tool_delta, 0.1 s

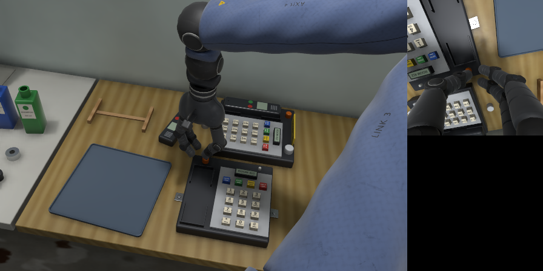R 35 738 680, 2 100 -2, -87 3 49, 11, tips 0 -18 178, 15 16 178, -15 16 178. Base. Camera 806, 4 71 70, 100 -6 0

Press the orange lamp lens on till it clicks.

R499500498498500500504t500495503i500501500m500501500
